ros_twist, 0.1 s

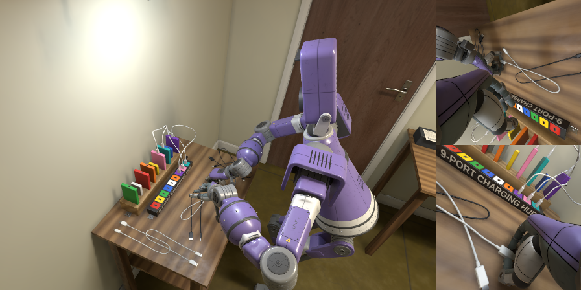R 447 43 -4, 3 0 -100, 99 -10 3, 8, tips 18 30 106, 18 64 107, 6 43 74, -10 40 66. L 464 247 165, 88 6 -48, 21 85 49, 20, tips 15 -29 124, 24 -64 125, 6 -64 125, -10 -40 66. Base. Camera 182 872 1049, 24 -71 -66, -92 -38 8

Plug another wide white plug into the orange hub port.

right_twist: {linear: {x: 0.000, y: 0.000, z: 0.000}, angular: {x: 0.00, y: 0.00, z: 0.00}}
right_gripper: {position: 0.005}
right_thumb: {thumb_x: 0.000, thumb_y: 0.000, thumb_z: 0.000}
right_index: {index_x: 0.005, index_y: -0.010, index_z: 0.000}
right_middle: {middle_x: 0.000, middle_y: 0.000, middle_z: 0.000}
right_ring: {ring_x: 0.000, ring_y: 0.000, ring_z: 0.000}
left_twist: {linear: {x: 0.000, y: 0.000, z: 0.000}, angular: {x: 0.00, y: 0.00, z: 0.00}}
left_gripper: {position: 0.019}
left_thumb: {thumb_x: 0.000, thumb_y: 0.000, thumb_z: 0.000}
left_index: {index_x: 0.000, index_y: 0.000, index_z: 0.000}
left_middle: {middle_x: 0.000, middle_y: 0.000, middle_z: 0.000}
left_ring: {ring_x: 0.000, ring_y: 0.000, ring_z: 0.000}
cmd_vel: {linear: {x: 0.000, y: 0.000}, angular: {z: 0.00}}
